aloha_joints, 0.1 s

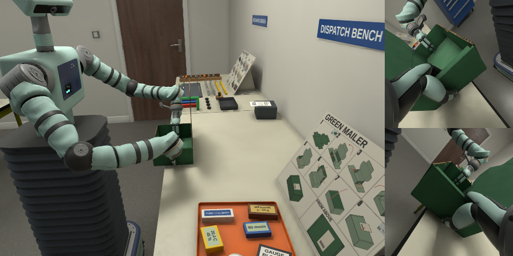R joints 39 37 -40 76 115 -71 -48, 482 -120 16, 1 21 -98, 8 97 21, 5, tips 12 32 103, 17 48 105, 4 50 104. L joints 41 33 -36 81 99 -87 -29, 481 131 24, -1 7 -100, -7 100 7, 11, tips 13 -30 102, 18 -53 104, 4 -55 103. Torso joints 299. Base. Camera 562 -1056 585, 0 91 -41, 100 -2 -5
[0.717, 0.581, -0.636, 1.409, 1.732, -1.513, -0.499, 0.14, 0.013, -0.030, 0.102, 0.018, -0.053, 0.104, 0.004, -0.055, 0.103, 0.683, 0.641, -0.692, 1.325, 2.002, -1.238, -0.844, 0.06, 0.012, 0.032, 0.103, 0.017, 0.048, 0.105, 0.004, 0.050, 0.104, 0.299, 0.000, 0.000, 0.000]

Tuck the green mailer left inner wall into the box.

[0.717, 0.577, -0.636, 1.397, 1.732, -1.511, -0.509, 0.00, 0.015, -0.054, 0.092, 0.017, -0.034, 0.096, 0.004, -0.050, 0.102, 0.676, 0.628, -0.690, 1.299, 2.005, -1.239, -0.873, 0.00, 0.015, 0.045, 0.098, 0.017, 0.038, 0.101, 0.004, 0.047, 0.103, 0.298, 0.000, 0.000, 0.000]
